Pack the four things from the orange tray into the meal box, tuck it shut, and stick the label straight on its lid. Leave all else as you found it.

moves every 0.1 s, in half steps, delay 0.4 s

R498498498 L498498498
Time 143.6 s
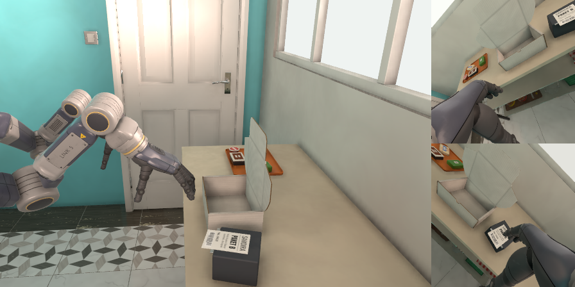C521 R473599415500600500596500530096t515488623i521606624m504606625r487607622l472604602e394598419 L427615490500600500404500471096t515512623i521394624m504394625r487393622l472396602e349610517

hold
R499498494502502500500
R502496488504508499500
R505492483506512499500e511502494
R508488479508516499500e516504490
R511486473511520498500e518502491
R511482469514524498500e518502491
R512478464517530497500e522502488
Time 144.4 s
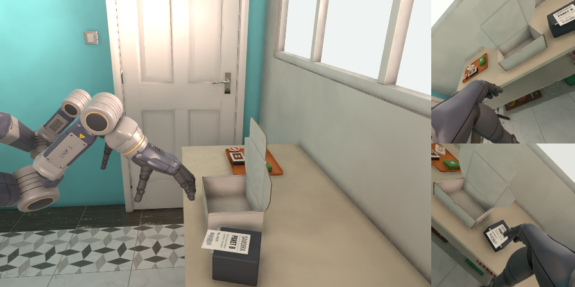C521 R473598414500600502597499526096t515488623i521606624m504606625r487607622l472604602e395598419 L427615490500600500404500471096t515512623i521394624m504394625r487393622l472396602e349610517

R515476458519532495500e523504486
R516474452521536495500e527504482
R515470448523540494500e530504479
R514468443528542492500e530506477
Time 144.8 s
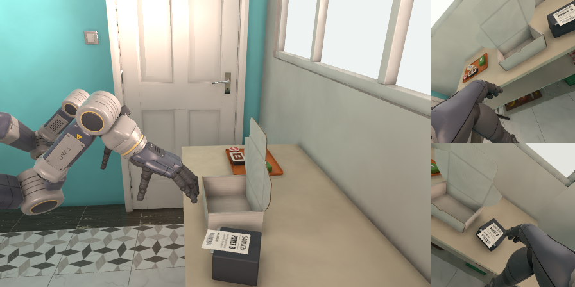C521 R476595409502599511600497509096t515488623i521606624m504606625r487607622l472604602e398599417 L427615490500600500404500471096t515512623i521394624m504394625r487393622l472396602e349610517

R513464437530546491500e533504473
R511462433532548491500e533504471
R510460429534550490500e536504467
R507456424537552486500e534506465
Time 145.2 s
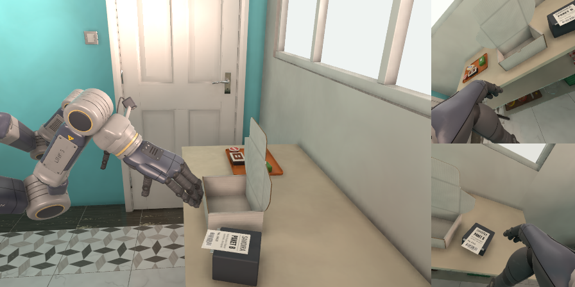C521 R480589399512596525598493479096t515488623i521606624m504606625r487607622l472604602e404600413 L427615490500600500404500471096t515512623i521394624m504394625r487393622l472396602e349610517

R503454419539552482500e535506461
R500454417542554481500e536508457
R494452416544554479500e534508455
R488450413544554477500e533506451
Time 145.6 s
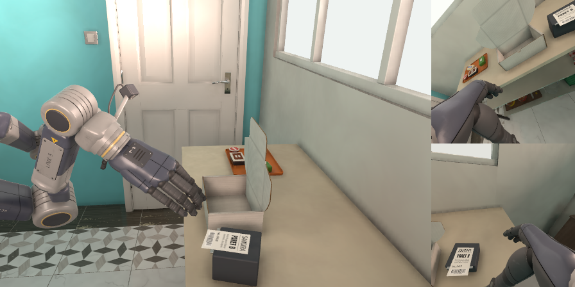C521 R484579385532586540582496443096t515488623i521606624m504606625r487607622l472604602e411601407 L427615490500600500404500471096t515512623i521394624m504394625r487393622l472396602e349610517

R481444410545552471500e534508443
R478432415537542464500e536512429
R485422455500512462500e530516416
R503428519448470471500e522520415
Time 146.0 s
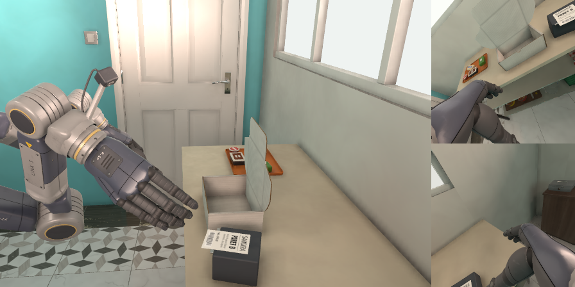C521 R485568366563564545552509415096t515488623i521606624m504606625r487607622l472604602e419602398 L427615490500600500404500471096t515512623i521394624m504394625r487393622l472396602e349610517

R516452574413444485500e512520427
R517476604398438491500e506516440
R508490623394438488500e500516451
R497498637399440485500e500510464
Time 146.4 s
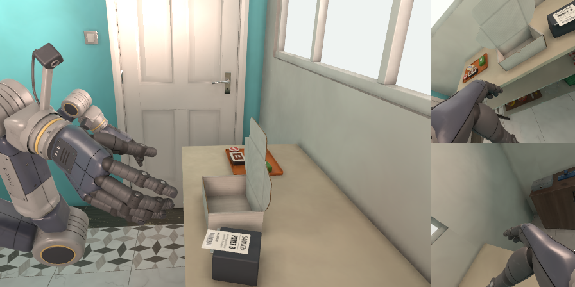C521 R483550355582541539544498410096t515488623i521606624m504606625r487607622l472604602e428605377 L427615490500600500404500471096t515512623i521394624m504394625r487393622l472396602e349610517

R486504644410446481500e500504476
R476512644420452479500e503500482
R471516635430458480500e507494481
R472518619439464480500e512486476
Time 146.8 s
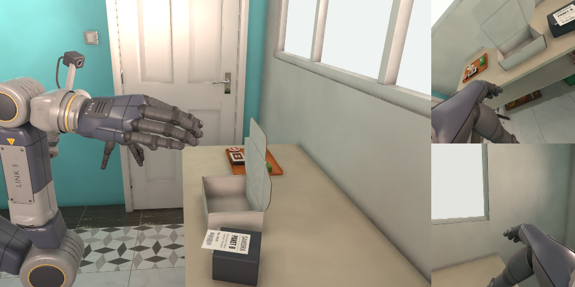C521 R485548377570563534571446455096t515488623i521606624m504606625r487607622l472604602e429607368 L427615490500600500404500471096t515512623i521394624m504394625r487393622l472396602e349610517

R475522599446468481500e515480468
R482532584452474482500e516476462
R487538563458478485500e516470452
R495540530469484493500e515462432
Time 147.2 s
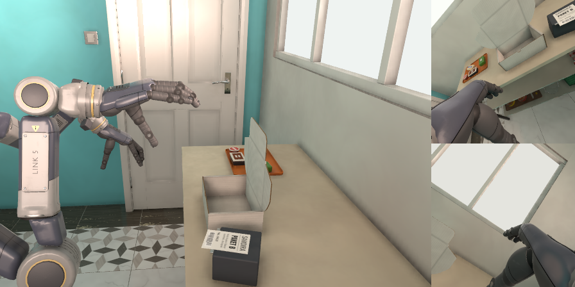C521 R480551407570569518566427518096t515488623i521606624m504606625r487607622l472604602e430607363 L427615490500600500404500471096t515512623i521394624m504394625r487393622l472396602e349610517

R507534485486494502500e511456411
R512526451501502508500e500458401
R511522435508506512500e488464403
R507522432512508514500e479466405
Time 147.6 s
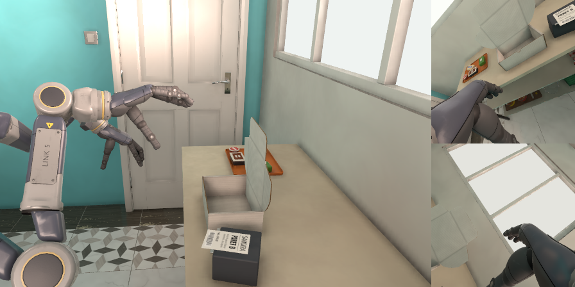C521 R477559423576565508551433554096t515488623i521606624m504606625r487607622l472604602e434601354 L427615490500600500404500471096t515512623i521394624m504394625r487393622l472396602e349610517

R505528432510510516500e473464408
R503532432507512517500e469464418
R501536431509514520500e464468425
R497538433509514520500e459468430
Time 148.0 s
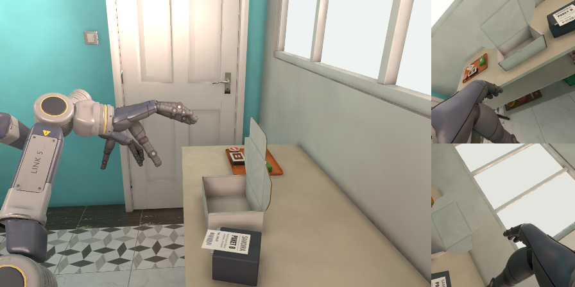C521 R480565413572570506557437553096t515488623i521606624m504606625r487607622l472604602e434592334 L427615490500600500404500471096t515512623i521394624m504394625r487393622l472396602e349610517

R495540434507516519500e460468438
R490540438507516519500e457470442
R490538439507516517500e457472452
R488536441507516517500e457474456
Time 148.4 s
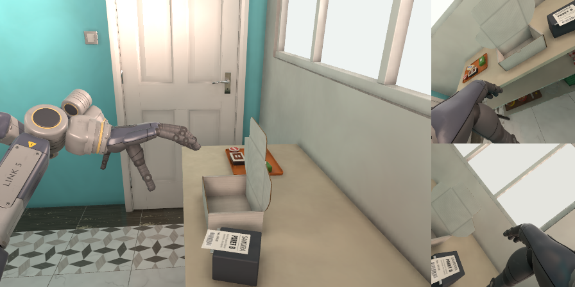C521 R481574397562578505570442542096t515488623i521606624m504606625r487607622l472604602e427584315 L427615490500600500404500471096t515512623i521394624m504394625r487393622l472396602e349610517

R485534447507516517500e460476463
R486530451508514515500e461478469
R485528455506514513500e464478474
R484526461506514513500e471480481
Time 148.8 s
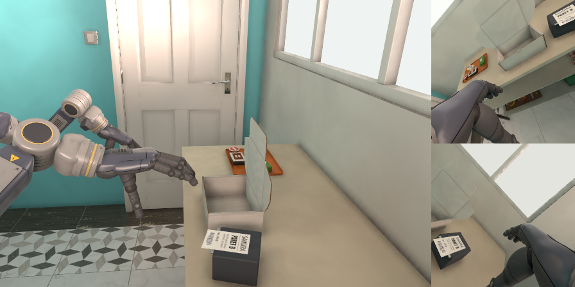C521 R478583383551586503582451530096t515488623i521606624m504606625r487607622l472604602e416578302 L427615490500600500404500471096t515512623i521394624m504394625r487393622l472396602e349610517

R485522467504512511500e474482484
R486518473505510509500e478488486
R489512478503508507500e482494487
R490510484501506506500e489492492
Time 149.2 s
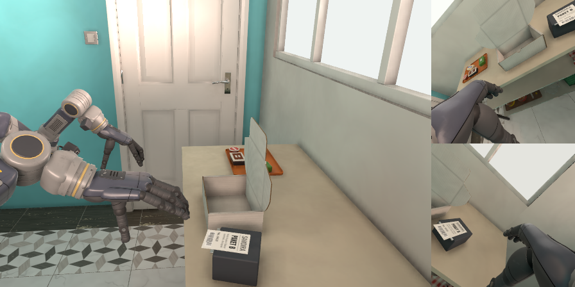C521 R475590373541591503590459517096t515488623i521606624m504606625r487607622l472604602e407573294 L427615490500600500404500471096t515512623i521394624m504394625r487393622l472396602e349610517

R493504491501504504500e494492497
R497502495e496496497
hold
hold
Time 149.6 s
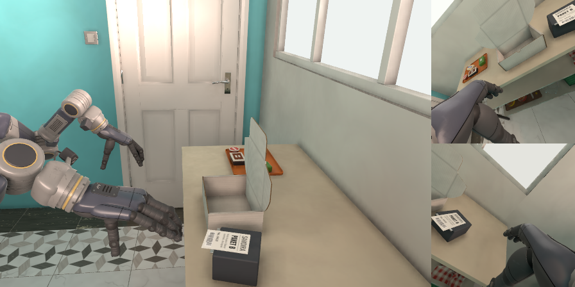C521 R473594367535594503593465510096t515488623i521606624m504606625r487607622l472604602e401571290 L427615490500600500404500471096t515512623i521394624m504394625r487393622l472396602e349610517

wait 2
R496498499
R496496499
R496496499
hold
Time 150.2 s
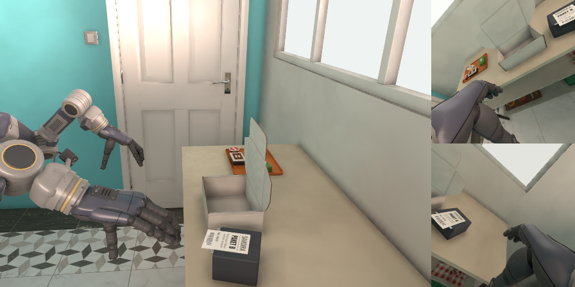C521 R472595366534594503594466508096t515488623i521606624m504606625r487607622l472604602e400570290 L427615490500600500404500471096t515512623i521394624m504394625r487393622l472396602e349610517

hold
L509500510502510498500t500496501i500504501m500504500r500504500l500503502
L521502522507520497500t500489501i500512501m500512500r500512500l500509505
L529502533511530496500i500513501m500512500r500512500
L536502540511538496500t500494500i500504500m500505500r500505500l500505502
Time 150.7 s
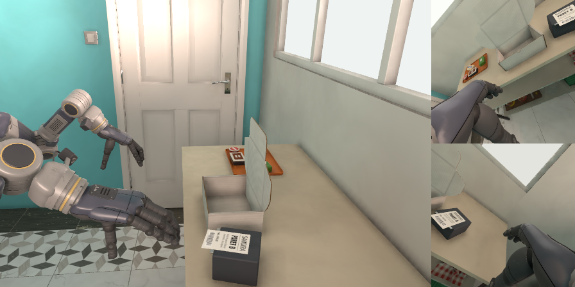C521 R472595366534594503594466508096t515488623i521606624m504606625r487607622l472604602e400569290 L427615490500600500404500471096t515512623i521394624m504394625r487393622l472396602e349610517

L541504545511542494500t500495500i500503500m500505500r500505500l501503501
L543504546513542494500t500489501i500505500r500503500l500502501
L541504545513542494500t500497500i500502500m500503500l500502501
L541504543513544494500t500488500i500504500m500503500
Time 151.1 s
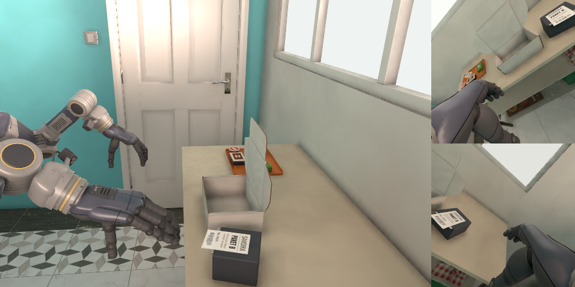C521 R472595366534594503594466508096t515488623i521606624m504606625r487607622l472604602e400569290 L431615494501600504401502485083t515503624i521406626m504404625r488404622l472403606e347609518

L541502545515544494500t500503500i500499500m500501500
L543502546513544492500t500504500m500499500e520474512
L543504546513544492500m500499500
L541504547515544494500
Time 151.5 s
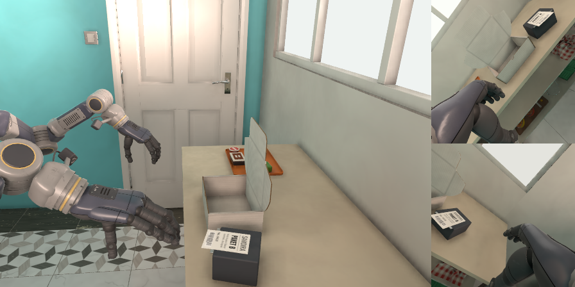C521 R472595366534594503594466508096t515488623i521606624m504606625r487607622l472604602e400569290 L441616505508599512402505517070t515494625i521410626m504408625r488408622l472406607e347606520

L541504547515544494500
L541504545513542494500
L537504543513540494500
L534502540513538494500
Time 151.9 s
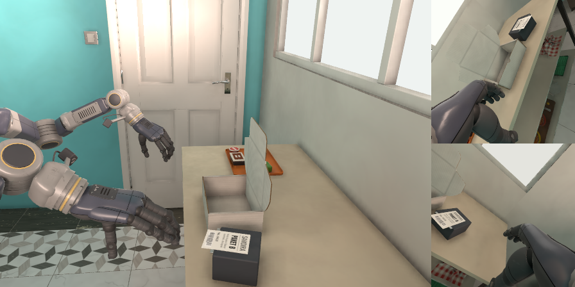C521 R472595366534594503594466508096t515488623i521606624m504606625r487607622l472604602e400569290 L452617515517597518414506550073t515497625i521409626m504409625r488408622l472407608e352600522

L525502531509528495500
L517502519507518497500
L507500509504510499500
hold
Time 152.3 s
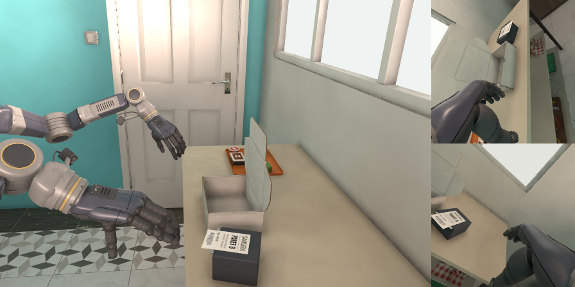C521 R472595366534594503594466508096t515488623i521606624m504606625r487607622l472604602e400569290 L462618526527594520434503575073t515497625i521409626m504409625r488408622l472407608e362594522

hold
hold
hold
hold
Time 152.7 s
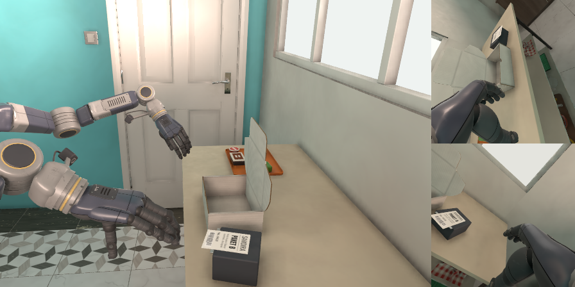C521 R472595366534594503594466508096t515488623i521606624m504606625r487607622l472604602e400569290 L466619530532593520447500585073t515497625i521409626m504409625r488408622l472407608e369589521

L496498499
hold
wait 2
B501502499
B505507495
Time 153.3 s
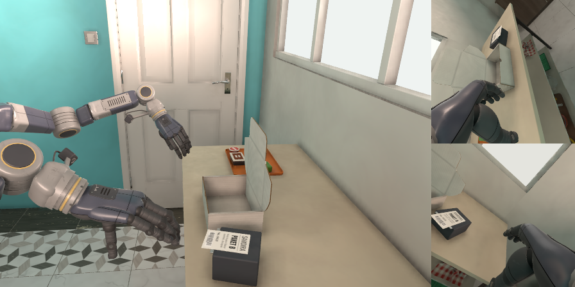C521 R472595366534594503594466508096t515488623i521606624m504606625r487607622l472604602e400569290 L466619531532593520447500585073t515497625i521409626m504409625r488408622l472407608e369589521

B511515490
R499500506 L499502504 B518524484
B523531480
B527537476
B531542472
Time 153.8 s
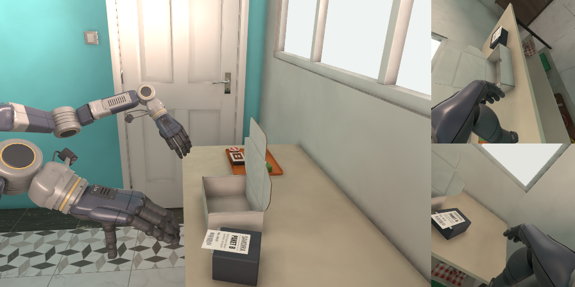C521 R472595366534594503594466508096t515488623i521606624m504606625r487607622l472604602e400569291 L467618531532592520448500585073t515497625i521409626m504409625r488408622l472407608e370589522

B535546468
B538549466
B539552465
B540553464
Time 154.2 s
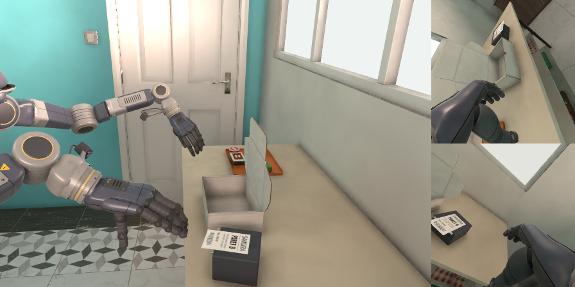C521 R476595375534594500594466501096t515488623i521606624m504606625r487607622l472604602e399569307 L483619539534593517454500589073t515497625i521409626m504409625r488408622l472407608e388589540

B540553465
B539551466
B536548467
B533544469
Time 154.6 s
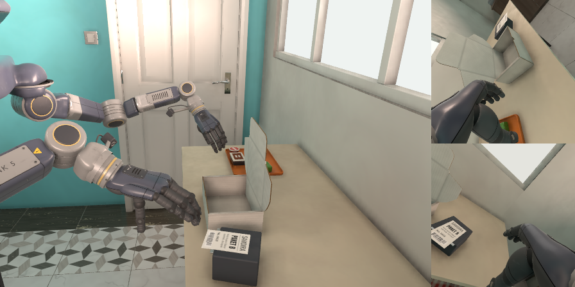C521 R481595384534594497594466492096t515488623i521606624m504606625r487607622l472604602e398570321 L503619547535593514462500593073t515497625i521409626m504409625r488408622l472407608e406589555

B530540473
B526534477
B520528482
B515520487
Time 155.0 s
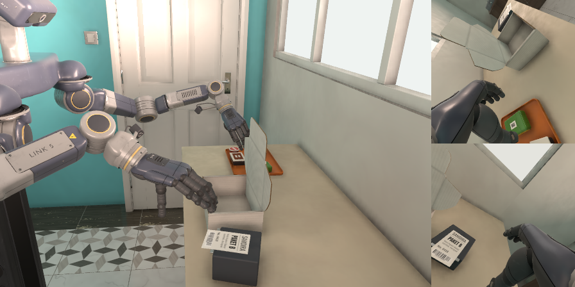C521 R489595396533594493592466482096t515488623i521606624m504606625r487607622l472604602e399569342 L529619556536593510472500596073t515497625i521409626m504409625r488408622l472407608e432589573

B509513491
hold
hold
hold
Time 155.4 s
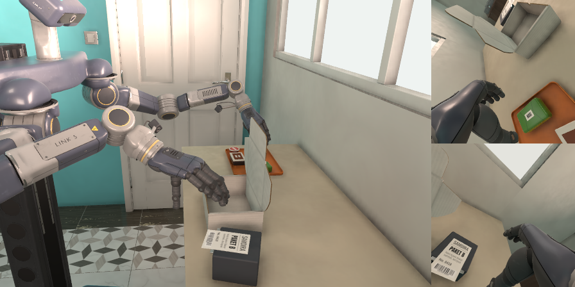C521 R496595403533594491591466476096t515488623i521606624m504606625r487607622l472604602e401569355 L547619559537593507480500598073t515497625i521409626m504409625r488408622l472407608e451590584

hold
hold
hold
hold
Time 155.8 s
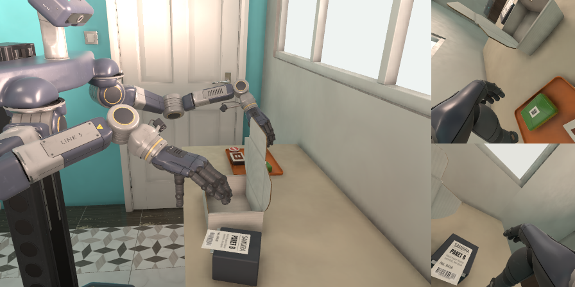C521 R496595404533594490590466474096t515488623i521606624m504606625r487607622l472604602e402570358 L550619559537593507481500598073t515497625i521409626m504409625r488408622l472407608e455590586

hold
hold
hold
L498526500
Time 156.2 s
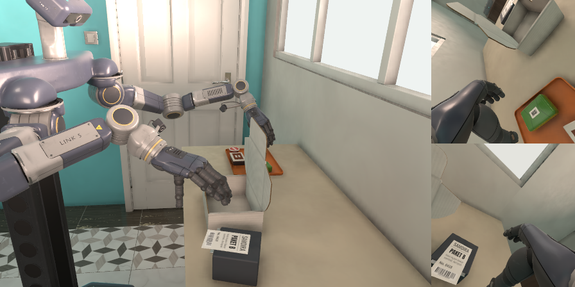C521 R496595404533594491590466474096t515488623i521606624m504606625r487607622l472604602e402569358 L550619559537593507481500598073t515497625i521409626m504409625r488408622l472407608e455589585

L498556498500498500500
L496570497
L496572497500498500500
L496570499
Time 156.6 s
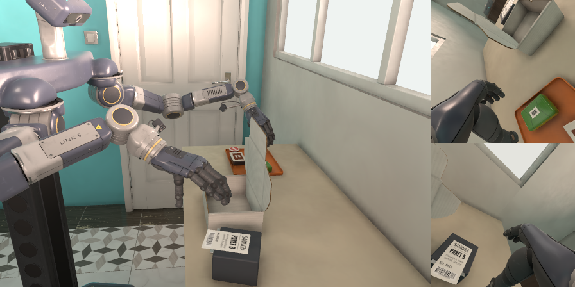C521 R496595404533594491590466474096t515488623i521606624m504606625r487607622l472604602e402569358 L550619559537593507481500598073t515497625i521409626m504409625r488408622l472407608e455589585

L496562499
L498550500e497514491
L498540500
L498522500
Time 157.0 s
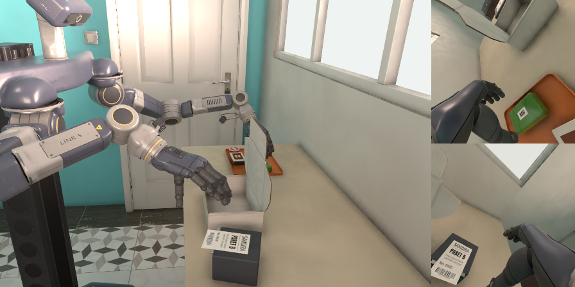C521 R496595404533594491590466474096t515488623i521606624m504606625r487607622l472604602e402569358 L550633559537593508480500598073t515497625i521409626m504409625r488408622l472407608e454597583

hold
hold
L498502500
Lt500497500i500503500m500504500r500504500l500507501
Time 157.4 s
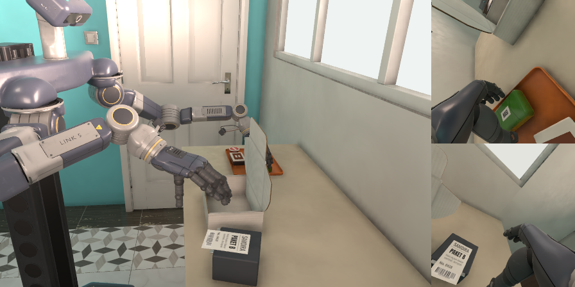C521 R496595404533594491590466474096t515488623i521606624m504606625r487607622l472604602e402569358 L549645559537593508480500598073t515497625i521409626m504409625r488408622l472407608e452601581

Li500504500m500505500r500505500l500509501
Lt500497500i501504500m500505500r500505500l500508501
Lt500497500i501505500m500505500r500505500l500506500
Lt500497500m500505500r500505500l500506500
Lt500497500i500505500m500505500r500505500l500505500
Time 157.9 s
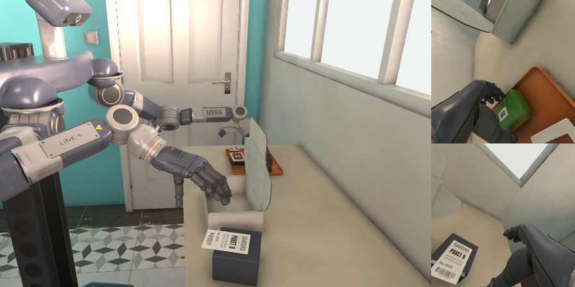C521 R496595404533594491590466474096t515488623i521606624m504606625r487607622l472604602e402569358 L549646558537593507480500598071t515496625i520410625m504411625r488410622l472412609e452601581

Lt500496500i500506500m500505500r500505500l500506500
Lt500496500m500505500r500505500l500506500
Lt500496500i500501500m500505500r500505500l500506500
Lt500499500i500502501m500501500r500502500l500495500
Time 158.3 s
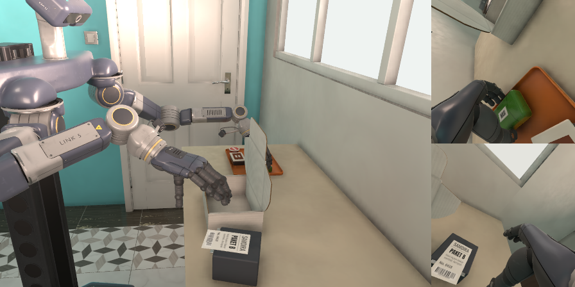C521 R496595404533594491590466474096t515488623i521606624m504606625r487607622l472604602e402569358 L549646558537593507480501598064t515493625i521412625m504417625r488416622l472421609e452601581

Lt500494499i500504500
Lt500491499i501506500m500501499r500501500
L498496502m500502499
L498474502t499492500i501508500m500506499l501502500
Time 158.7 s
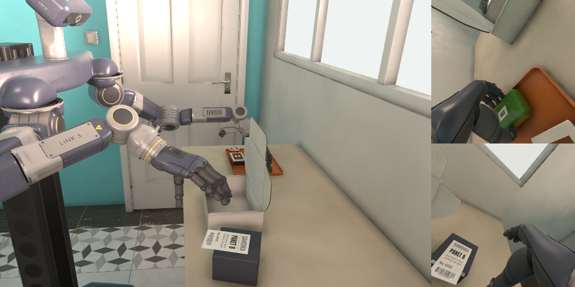C521 R496595404533594491590466474096t515488623i521606624m504606625r487607622l472604602e402569358 L549646558537593507480501598059t516491625i520413625m504421626r488422622l472427609e452601581

L496446501502498500500m500507499
L487424494500492500500t498492500m500508499l500503500
L470418485500484500500t498491499r500502500e477492529
L448440473500470500500e454514533
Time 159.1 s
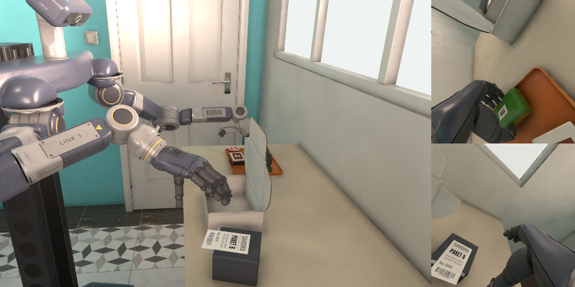C521 R496595404533594491590466474096t515488623i521606624m504606625r487607622l472604602e402569358 L549645558537593507480500598056t516489624i521416625m504419625r487421622l472420609e452601581

L431466462500458500500e440532529
L424480457498452500500e442538517
L422482455498452500500e452534508
L424482455500452500500
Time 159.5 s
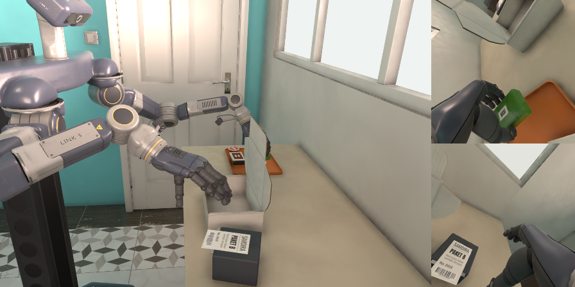C521 R496595404533594491590466474096t515488623i521606624m504606625r487607622l472604602e402569358 L545630556536593512470499595054t516489624i521420625m504421626r487422622l472424609e450599586

L424484455500452500500
L427484453498452500500
L432484448498452502500
L440484433500452502500
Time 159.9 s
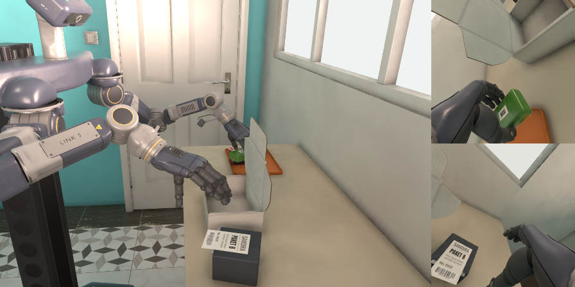C521 R496595404533594490590466474096t515488623i521606624m504606625r487607622l472604602e402569358 L528626548530593523438500579054t516490624i521420625m504421626r487422622l472424609e437607590

L451486419500452500500
L470490398500456500500
L492492381500462502500e608472402
L509492376500468502500e602464389
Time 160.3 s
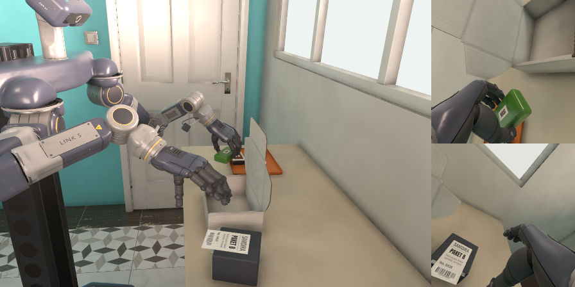C521 R496595404533594490590466474096t515488623i521606624m504606625r487607622l472604602e402569358 L513623537519593532414500551054t516490624i521420625m504421626r487422622l472424609e435612587

L519494375500474500500e583464380
L523496376500476500500e564464375
L522496378500476500500e548462372
L520496378500478500500e532460369
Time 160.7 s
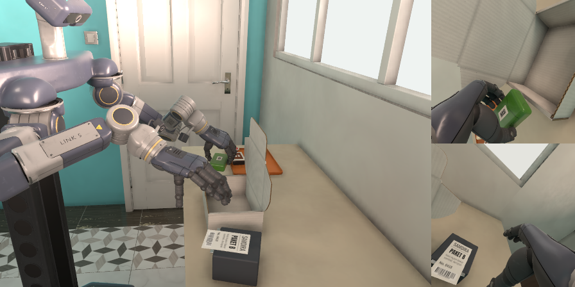C521 R496595404533594490590466474096t515488623i521606624m504606625r487607622l472604602e402569358 L507621514508593536402500522054t516490624i521420625m504421626r487422622l472424609e454610570

L520498380498478498500e516458371
L518516393498480498500e501466387
L514538415498486500500
L508558455498492500500t498490500m501506499r501502499
